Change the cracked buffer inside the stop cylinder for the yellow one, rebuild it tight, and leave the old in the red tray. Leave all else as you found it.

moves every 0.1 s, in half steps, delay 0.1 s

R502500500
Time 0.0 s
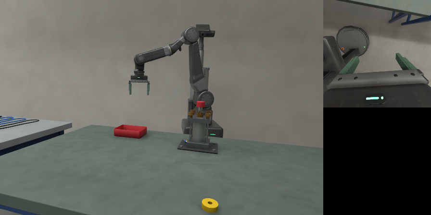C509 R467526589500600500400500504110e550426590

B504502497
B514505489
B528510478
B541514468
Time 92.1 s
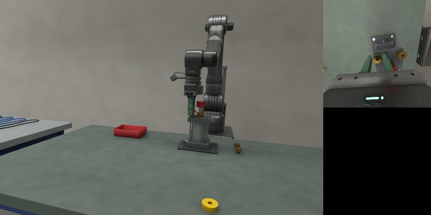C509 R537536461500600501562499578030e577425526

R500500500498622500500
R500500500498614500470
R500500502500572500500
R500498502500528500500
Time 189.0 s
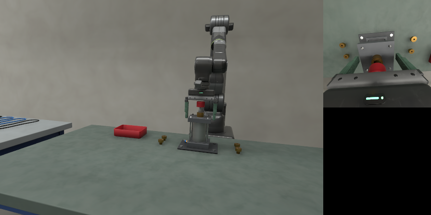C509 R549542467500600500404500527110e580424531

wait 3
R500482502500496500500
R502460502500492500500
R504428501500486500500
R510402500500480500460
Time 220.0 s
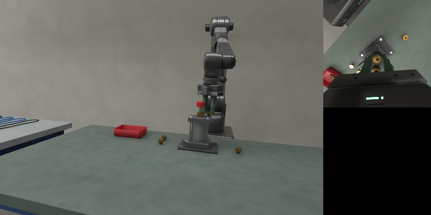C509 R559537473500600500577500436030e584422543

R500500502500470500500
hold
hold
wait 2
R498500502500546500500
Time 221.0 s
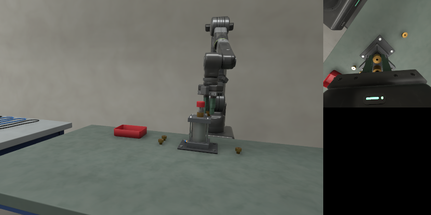C509 R560537473500600500529500404023e584422543

R498500502500612500500
R498500502500612500500
R498500502500612500500
R498500502500612500500
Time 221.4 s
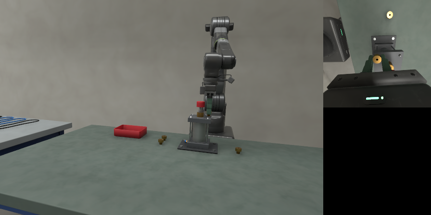C509 R560537473500600500459500409023e584422543

R498500502500612500500
R498500502500612500500
R498500502500610500500
R498500502500610500500
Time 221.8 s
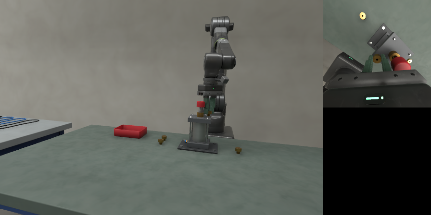C509 R560537473500600499406500467023e584422543

R498500502500612500500
R498500502500612500500
R498500502500608498500
R498500502500588498500
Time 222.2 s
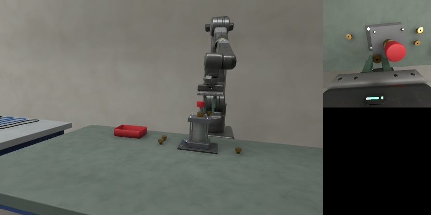C509 R560537473500600500416500554023e584422543

R498500502500564500500
R498500502500536500500
hold
hold
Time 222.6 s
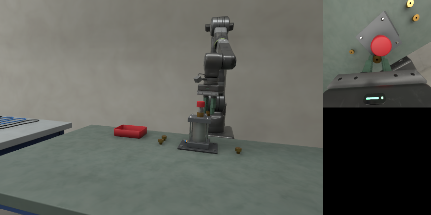C509 R560537473500600500435500576023e584422543

R498500502500500500510
R498500502500500500507
hold
R500500500500500500500
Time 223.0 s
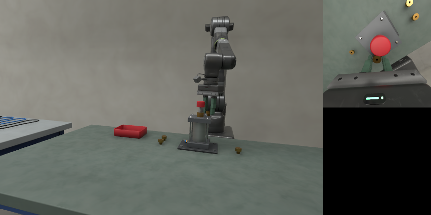C509 R559537473500600500435500576033e584422543

R500500500
hold
hold
hold
R500482500500498500500
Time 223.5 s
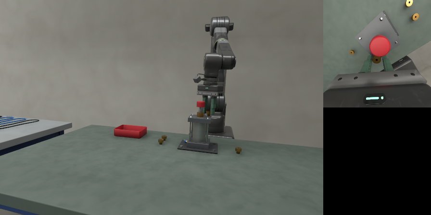C509 R559537473500600500435500576030e584422543

R500462500500494500500
R494430501500486500500
R482406501500478500500
R456410502500472500500
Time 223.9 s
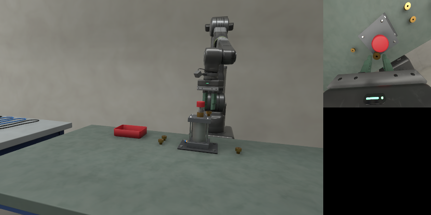C509 R558526473500600500429500571030e585422551

R427434502500468500500
R401476501502468500500
R387516501502472502500
R383548502500474502500
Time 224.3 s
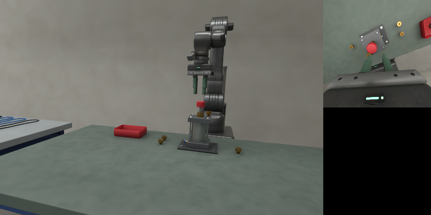C509 R542515473501600500415501553030e583422546

R389564503500476502510
R399580503500478502500
R409590502500476502500
R423602501500476502500
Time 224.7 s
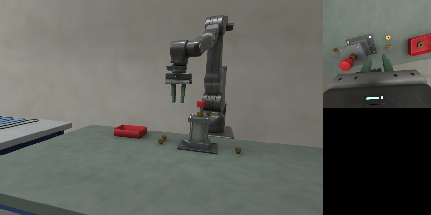C509 R519530473500600500407500537030e572425529

R437610501500476502500
R458614501500478502500
R474608502500480500500
R490584502500484500500
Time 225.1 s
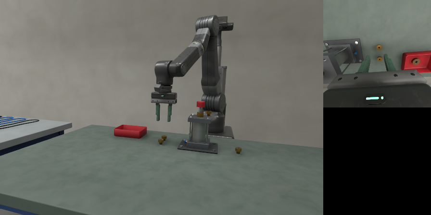C509 R507553473500600500402500521040e558432514

R498554502498490502500
R502524502498496502500
hold
hold
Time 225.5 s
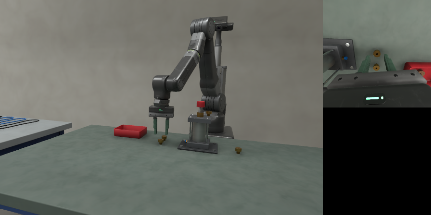C509 R506563473500600500401500514040e554434510

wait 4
R502498502
hold
hold
R502518500
R502536500
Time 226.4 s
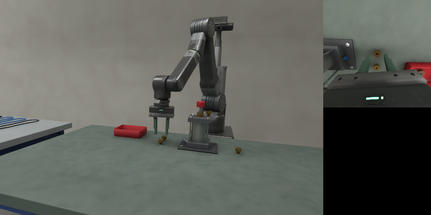C509 R506564473500600500401500515040e554435509

R502544500
R502538500
R502524502
R502508502500500500460
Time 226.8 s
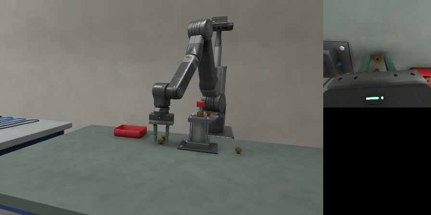C509 R506572473500600500401500515040e550438504

R502498502500498500500
hold
hold
hold
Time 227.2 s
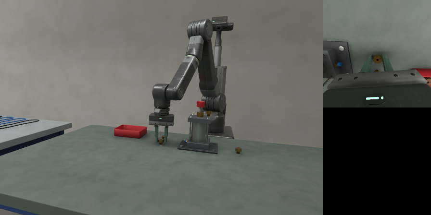C509 R506572473500600500401500514024e550438504

hold
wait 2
R500486502500486500500
R502470502500470500500
R504444501500444500500
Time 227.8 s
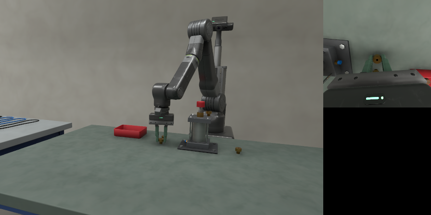C509 R506569473500600500400500503024e552437506

R508424499500420500500
R519412493500402500500
R536410488500392500500
R553416481500388500500
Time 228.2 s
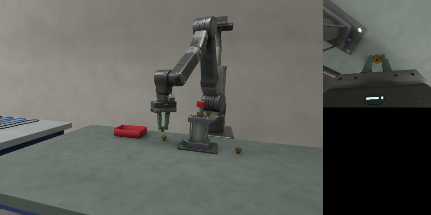C509 R510552471500600500421500439024e561430516

R565424475500388500500
R574430469500388500500
R580432468500388500500
R580436470500390498500
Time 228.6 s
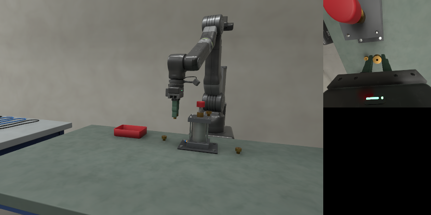C509 R525536465499600500492500400024e573426525

R573444473500394498500
R553474479500406498500
R532506486500420498500
R515526493500442498500
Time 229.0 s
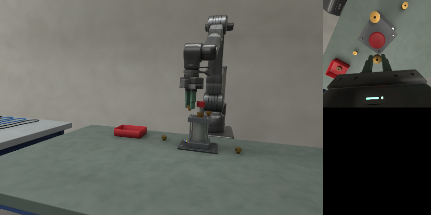C509 R537531461500600500563500422024e578424529

R504528499500462500500
R500518502500482500500
R500504502498494500500
hold
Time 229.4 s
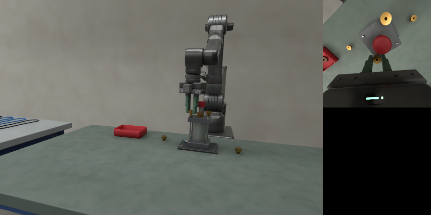C509 R538534461500600500572500431024e577425527

hold
R500500500
R500502500
R500506502
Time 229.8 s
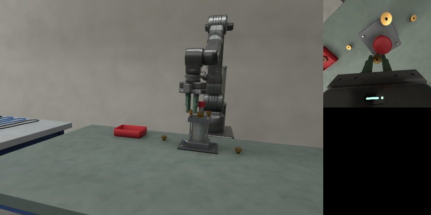C509 R538535461500600500572500431024e577425527

R500508502
R500508502
R502508502
R500510502
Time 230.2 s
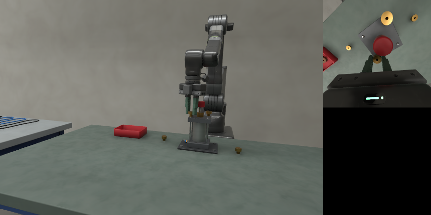C509 R538536461500600500572500430024e577425526

R500500500
hold
hold
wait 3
R502500500500550500500
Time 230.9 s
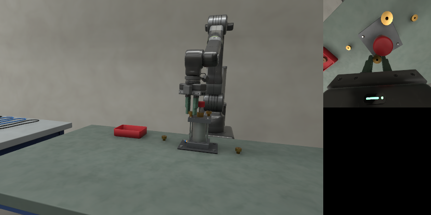C509 R538536461500600500572500430024e577425526

R502500500500600500500
R502500500500618500500
R500500500500620500500
R500500500500620500500
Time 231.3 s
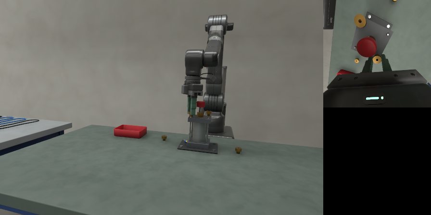C509 R538536461500600500500500400024e577425526

R500500500500622500500
R500500500500622500500
R500500500500620500500
R500500500500620500500
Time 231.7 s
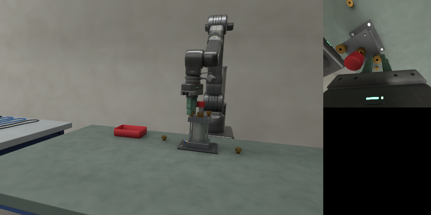C509 R538536461500600500422500437024e577425526

R500500500498622500500
R500500500498622500500
R500500500500620500500
R500500500500620500500
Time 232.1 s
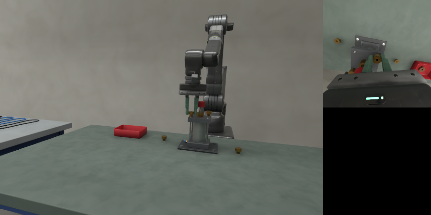C509 R537536460500600500402500522024e577425526

R500500502498622500500
R500500502500622500500
R500500502500620500500
R500500502500620500500
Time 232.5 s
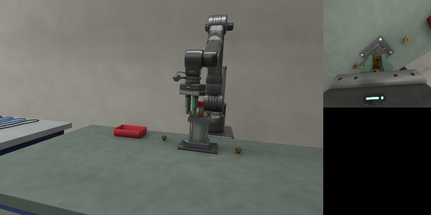C509 R537536461500600500456500590024e577425526

R500500502500622500500
R500500502500622500500
R500500502500620500500
R500500502500620500500
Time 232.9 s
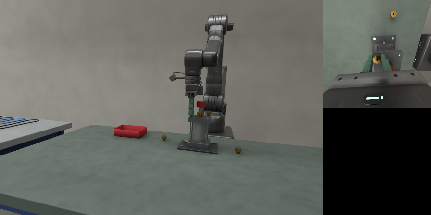C509 R537536461500600500542500591024e577425526

R502500502500622500500
R502500502500622500500
R502500502500612500510
R502500502500572500506
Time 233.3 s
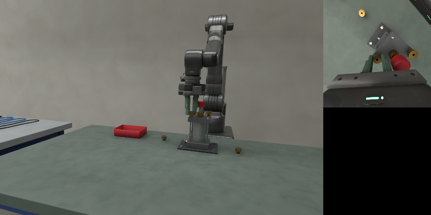C509 R537536461500600500597500525024e577425526

R500500502500520500500
R500500500500456500500
R502500500500406500500
R502500500500384500500
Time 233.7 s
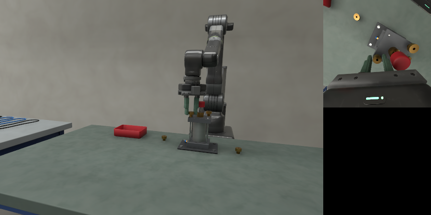C509 R537536461500600500588500547030e577425526

R500498500500380500500
R500498502500380500500
R500500502500380500500
R500500502500378500500
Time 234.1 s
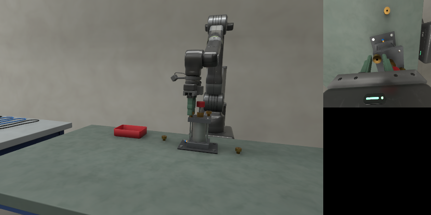C509 R537536461500600500520500598030e577425526

R500500500500378500500
R500498500500380500500
R500498502500380500500
R500498502500378500500
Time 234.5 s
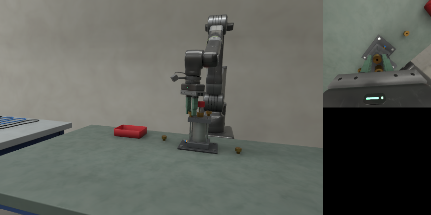C509 R537536461500600500427500569030e577425526

R502500502500378500500
R502500500500380500500
R500500502500380500500
R500500502500380500500
